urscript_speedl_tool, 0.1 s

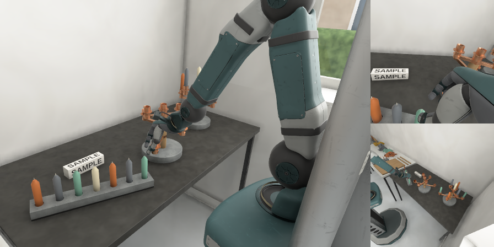R -98 428 757, -45 88 -14, -28 0 96, 18, tips 15 24 124, 15 70 125, 6 44 74. Base. Camera 1342, 3 40 92, 100 -7 0

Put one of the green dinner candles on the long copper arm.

speedl(in_tool([-0.003, -0.007, 0.094, 0.04, 0.00, -0.08]), a=5)
rq_move(206)
set_thumb([0.000, 0.000, 0.000])
set_index([0.000, 0.000, 0.000])
set_middle([0.000, 0.000, 0.000])
set_base([0.000, 0.000, 0.00])
